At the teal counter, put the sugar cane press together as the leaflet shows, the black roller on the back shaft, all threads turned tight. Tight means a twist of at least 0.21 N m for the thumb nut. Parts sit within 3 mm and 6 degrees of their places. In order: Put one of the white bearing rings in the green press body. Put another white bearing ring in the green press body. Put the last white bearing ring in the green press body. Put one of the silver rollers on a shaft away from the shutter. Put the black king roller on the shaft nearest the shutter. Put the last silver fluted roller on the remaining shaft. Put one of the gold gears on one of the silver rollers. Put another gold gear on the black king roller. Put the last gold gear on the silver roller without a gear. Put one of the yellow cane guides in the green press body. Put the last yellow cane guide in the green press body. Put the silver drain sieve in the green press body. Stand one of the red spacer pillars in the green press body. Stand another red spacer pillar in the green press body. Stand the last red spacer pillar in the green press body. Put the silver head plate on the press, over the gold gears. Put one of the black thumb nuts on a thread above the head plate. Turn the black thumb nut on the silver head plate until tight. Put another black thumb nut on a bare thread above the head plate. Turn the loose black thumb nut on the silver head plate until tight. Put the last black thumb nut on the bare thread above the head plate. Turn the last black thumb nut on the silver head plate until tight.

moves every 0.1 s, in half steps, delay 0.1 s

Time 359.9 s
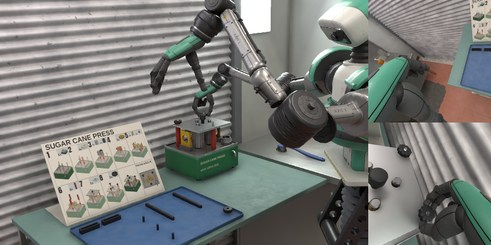C515 R518623753501600501401501514028t515525624i524569625m506566626r490540566l478539559e598587690 L494550529501600500600499493096t515512623i521394624m504394625r487393622l472396602e556559478

R504500497500596502500t501514497i499493499m500494498r500500497l501500497
R502500498500604502500t502516496i499491498m500491497
R497500496500610502500r500500497
R497500496500612500500t502515496i498490498m499491497r500500497l501500498
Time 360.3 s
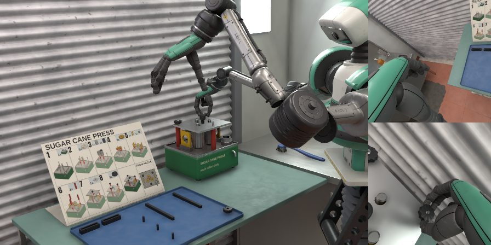C515 R518624752500600501431499572024t514528624i524567625m506565625r490540563l479539557e603595689 L495550529501600500600499493096t515512623i521394624m504394625r487393622l472396602e556559478

R496500499500612500500t503515496i498491498l501500498
R496500499500612500500r500500497l500500498
R496498499500596500500t504516496l500500498
R496498499500576498500m500494497r500501497l500500498
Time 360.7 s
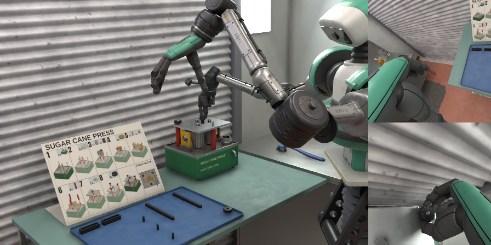C515 R518624752500600501501499600024t513527624i524566625m505564625r490540560l479540554e588591682 L495550529501600500600499493096t515512623i521394624m504394625r487393622l472396602e556559478

R496500499500564498500
R496498499500556500500t504513497i499495499m500495498
R498498498500536500500t502505499i500498499m500498499r500500501
R498498498500510498500t501500500i500501500m500500501r500499501l500500501
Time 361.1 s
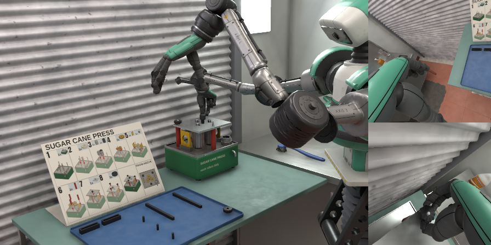C515 R518624752500600501542499591024t513527624i523566625m505565625r490540558l479540553e575579677 L495550529501600500600499493096t515512623i521394624m504394625r487393622l472396602e556559478

R498500500500478498500t501498500i500501500m500501500
R498500500498454500500t501498500i500502500m500501500
R500500500498442500500t501498500i500502500m500502499
R502500500498432500500t500497500i500503500m500503500
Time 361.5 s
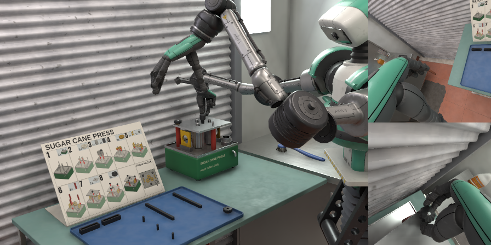C515 R517624752500600501525499597029t513524624i524569625m505567626r490540559l478539554e583588680 L495550529501600500600499493096t515512623i521394624m504394625r487393622l472396602e556559478

R502500500500414500500t500498500i500502500m500502500
R502500502500398500500m500502500r500500501l500500501
R502498502498390500500t501500500m501502500r500500502l500500502
R502498502498388500500r500500503
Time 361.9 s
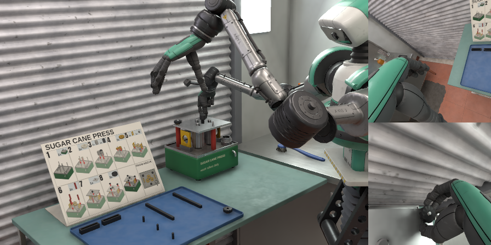C515 R517624752501600501465499594033t513522624i524571625m505570625r490539560l478539554e599595687 L495550529501600500600499493096t515512623i521394624m504394625r487393622l472396602e556559478

R502498502498388500500r500500503
R500498502498392502500t501504500i500496500m500495500r500501505l501500504
R498498502498400502500t501505500i500495500m500495500
R498498502498410502500i500495500m500495500
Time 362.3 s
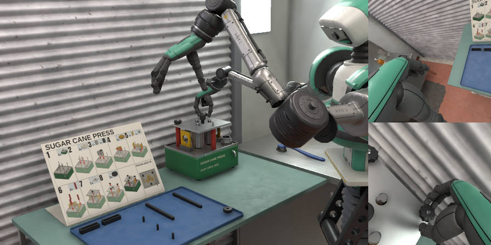C515 R518624752501600501410501544030t514524624i524569625m506569625r490540564l479539557e601591690 L495550529501600500600499493096t515512623i521394624m504394625r487393622l472396602e556559478

R500498500498436502500t501504500i500501500m501500500
Ri500497499m500498499
R502500498500520500500t501510497i499494498m500496498r500500498l500500498
R502500500500562500500t501515496i499490498m499492497r500500497
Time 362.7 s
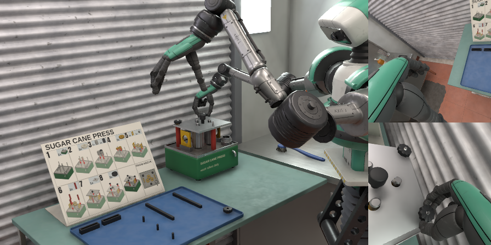C515 R518624753501600501400501509027t515526624i524569626m506567626r490540566l479539559e596584690 L494550529501600500600499493096t515512623i521394624m504394625r487393622l472396602e556559478

R502500500500588500500t501516495m500492497l501500497
R500500498500600500500i499490498m500492497r500500497
R500500498500608502500r500500497l501501498
R498500498500612502500t502515496l500500498
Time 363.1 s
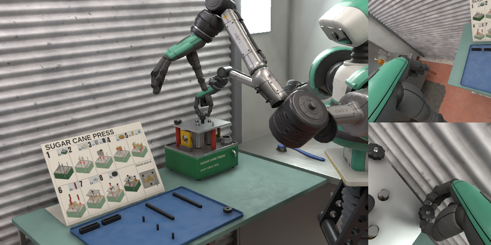C515 R518624752501600501418501558024t514528624i524568625m506566625r490540563l479539556e603593690 L495550529501600500600499493096t515512623i521394624m504394625r487393622l472396602e556559478

R498500498500612500500r500500497l500500498
R498500498500612500500
R498498498500606500500t503516496r500501497l500501498
R498498500500586498500
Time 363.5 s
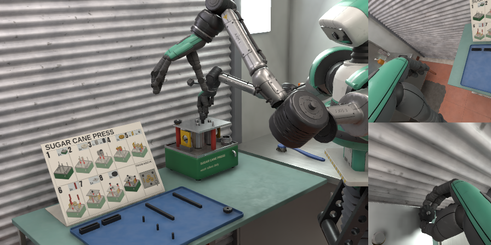C515 R518624752499600501491499600024t513527624i525567625m506566625r490540559l479540554e590592683 L495550529501600500600499493096t515512623i521394624m504394625r487393622l472396602e556559478

R498498500500568498500
R498498500500560498500t505517496r499501498l500501498
R498498498500548500500t503509498i499496499m500497499r500500499l500500499
Rt501500500i500501500m500501500r500500501l500500501
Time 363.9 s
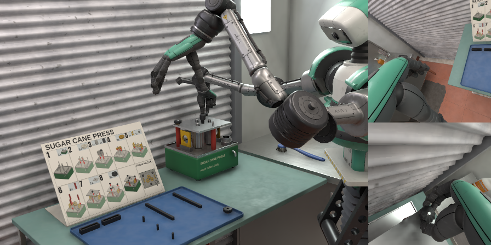C515 R518624752500600501539499592024t513527624i524566625m506565625r490542557l479541552e576580677 L495550529501600500600499493096t515512623i521394624m504394625r487393622l472396602e556559478

Rt500499500i500501500
R500498500500500498500t500498500i500502500m500501500r500500501
Rt501498500i500502500m500502500
Rt501498500i500503500m500503500
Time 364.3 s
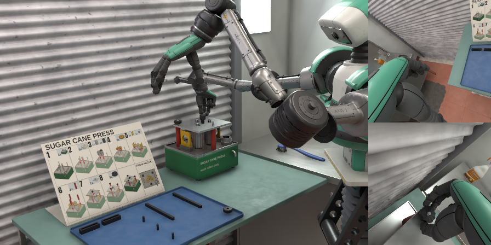C515 R518624752500600501544499590028t512524624i524568625m506567625r490541558l478541553e575578677 L495550529501600500600499493096t515512623i521394624m504394625r487393622l472396602e556559478

R500500498t501498500
Ri500502500m500502500r500500502l500500501
Rt501499500r500498503l500500503
R500500500500488500500i499501500m500501500r500498503l501498505
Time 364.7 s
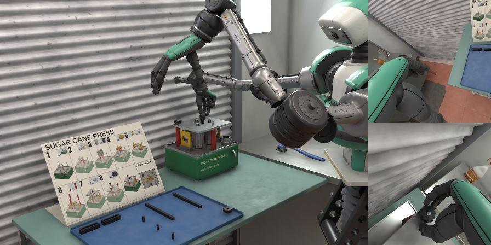C515 R517624752501600501544499590033t513522624i525571625m506570625r490541559l478541554e574578677 L495550529501600500600499493096t515512623i521394624m504394625r487393622l472396602e556559478

R500500500500466500500t502500500r500498503
R502502502500448500500t501500500r500500502
R504500501498440500500r500500502l500500502
R504500501498424500500
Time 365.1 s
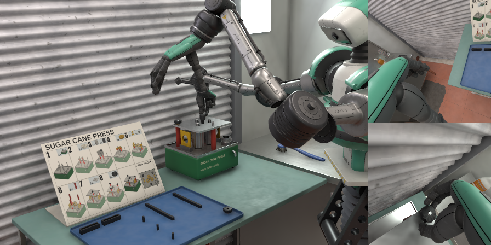C515 R517624752501600501520499598034t515522624i524572626m506571625r490539563l479539558e585590681 L494550529501600500600499493096t515512623i521394624m504394625r487393622l472396602e556559478

R504500501498404500500r500500502
R502500502500392500500r500501501
R502498502500388500500r500501501
R502498502498388500500r500501501
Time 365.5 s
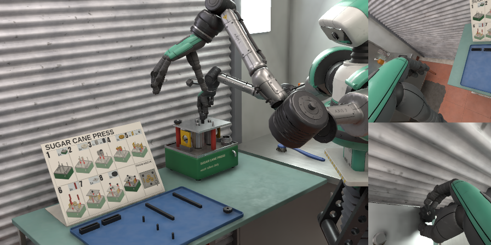C515 R518624752501600501456500590034t515522624i524572626m506571625r490539565l479539559e600595687 L495550529501600500600499493096t515512623i521394624m504394625r487393622l472396602e556559478

R501498504498388502500t500501500i500498500m500499500
R501498504498394502500t500504500i500495500m500495500
R499498504498402502500i500495500
R498498500498422502500t500504500i500499500m500495500
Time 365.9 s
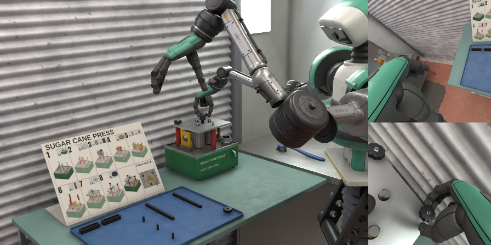C515 R518624752502600501406501535030t515524624i524570626m506568625r491540566l479539559e600589690 L495550529501600500600499493096t515512623i521394624m504394625r487393622l472396602e556559478

R500498498498458502500t500504500m500495500
R500500498500502502500t500502500i500497500m500499500
R502500498500548500500t500507499i500494499m500497499r500500499l500500499e532548494
R502500498500580500500t501513496i499492498m500495497r500500497l500500497
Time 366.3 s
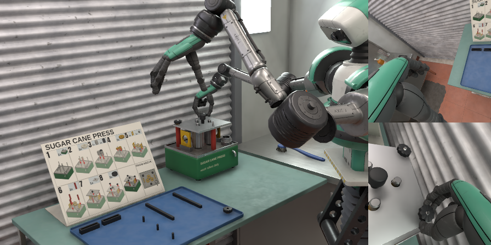C515 R518624753501600501401500516027t515525625i524568626m506566626r491540566l479539559e599588690 L494550529501600500600499493096t515512623i521394624m504394625r487393622l472396602e556559478

R502502498500600500500t502515496i499492498m500493497l501500497
R500500500500608500500t503516496i498492498m499492497r500500497
R500500498500612500500t503515496r500500497l501501498
R500500498500612500500l500500498
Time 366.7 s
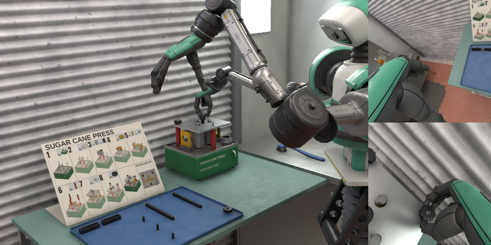C515 R518624752501600500434500575024t514527624i524567626m506566625r491540562l479539556e601596687 L495550529501600500600499493096t515512623i521394624m504394625r487393622l472396602e556559478

R498500500500612500500r499500497l500500498
R498500500502608500500r499500497l500500498
R498500498502592500500
R498500498500574498500r500501498l500501498
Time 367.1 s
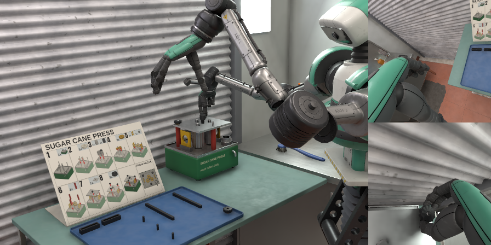C515 R518624752500600501503499600024t515527624i523567626m506565625r490540559l479540554e587592681 L495550529501600500600499493096t515512623i521394624m504394625r487393622l472396602e556559478

R498500500500564498500
R498500500500552498500t502510498i500495499m500496499
R500498498500530500500t501502500i500499500m500499500r500499501l500499501
R500500498500502500500t501499500i500501500m500501500
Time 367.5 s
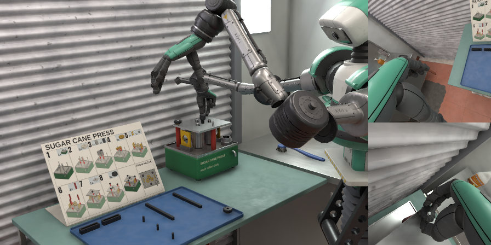C515 R518624752500600501543499590025t513526624i524566626m505566625r490541558l479541552e575579676 L495550529501600500600499493096t515512623i521394624m504394625r487393622l472396602e556559478

R500500500500472500500t501498500i499502500m500501500
R502500502498450498500t501498500i500502500m500502500
R502500502500440498500t501497500i500503500
R502500500500426500500m500502500
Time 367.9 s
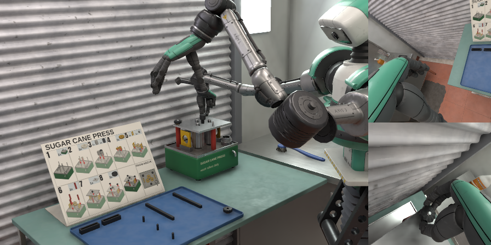C515 R518624752501600501523499597030t515524624i523569626m505568626r490540559l478540553e584590680 L495550529501600500600499493096t515512623i521394624m504394625r487393622l472396602e556559478

R502500500498408500500t500498500
R502500502498394500500t499498500
R503500504498388500500
R503500504498388500500i500501500m500502500r500500501l501500501
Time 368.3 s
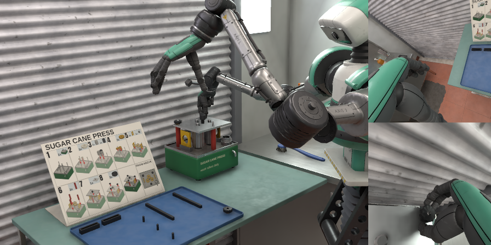C515 R517624752501600501459500591033t515522624i523571626m505569625r490540559l478540553e599596686 L495550529501600500600499493096t515512623i521394624m504394625r487393622l472396602e556559478

R503500504498388502500t500499500i500498500m501499500r500500503l501500503
R500498502498394502500t501505501i500494500m501495500r500501507l501500506
R498498502500404502500t501505501
R498498500498418502500t500505500i500499499m500494500
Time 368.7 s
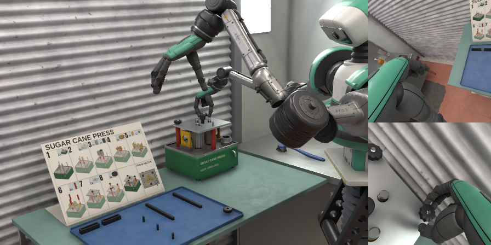C515 R518624752502600501408501539030t515523625i524569626m506568626r490540564l479539558e600590690 L495550529501600500600499493096t515512623i521394624m504394625r487393622l472396602e556559478

R500500498498448502500t500507499m500501499l500500501
R501500496498484502500t500507498i500492498m500497498
R501500496500530500500t500509498i500491499m500496498r500500498l500500498
R502500498498568500500t501509498m500494498r500500497
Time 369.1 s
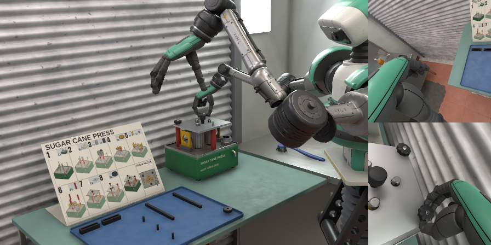C515 R518624753500600501401500512025t515527624i524569625m506566625r490540566l479539559e597587690 L494550529501600500600499493096t515512623i521394624m504394625r487393622l472396602e556559478

R502500498498594500500t502510498m500493498l500500497
R500502498500606500500t504511497i499493498r500500497
R499502496500612500500t504512497i498492498m500493498r500500497l500500498
R497502496500614502500t505514497i498492498l501501498
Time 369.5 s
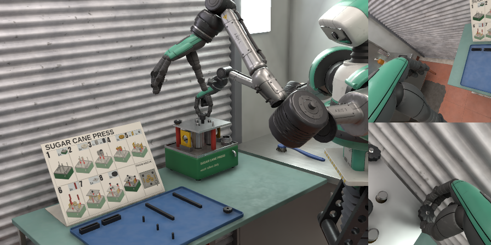C515 R518624753501600501428500569024t513527624i524567626m506565625r490540562l479539556e602595688 L495550529501600500600499493096t515512623i521394624m504394625r487393622l472396602e556559478

R497502496500614502500t505515496i498491498m500493497r500500497l501501498
R495502497500614500500
R496500499500600498500t505517495i499490497m499492497r500501497l500500498
R494500499502582498500
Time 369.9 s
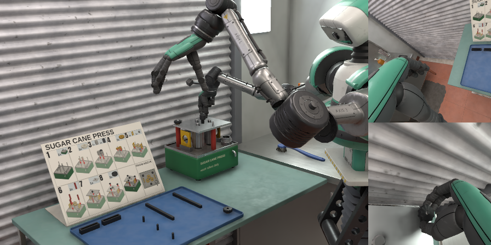C515 R518624752500600500497500600024t514527624i524567626m506565625r490540559l479540554e588592682 L495550529501600500600499493096t515512623i521394624m504394625r487393622l472396602e556559478

R494500499502568500500t506518495l500500498
R496500499502560500500t505515496i499493498m500495498
R496500499502540500500t503505499i499497499m500498499l500501500
Rt501499500i500501500m501500500r500500501l500500501
